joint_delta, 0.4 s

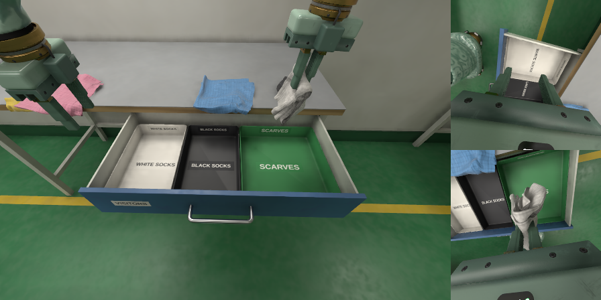R joints 138 28 -105 75 -99 112 7, 624 -161 319, -1 8 -100, 3 -100 -8, 11. L joints 113 55 -69 103 146 -139 10, 560 300 286, 9 0 -100, 100 -1 9, 55. Torso joints 126. Base. Head 0 48. Camera 252 0 516, 67 0 -74, 0 -100 0

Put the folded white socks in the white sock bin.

R501500500501499501501495 L500501500501500500500500 B532555502
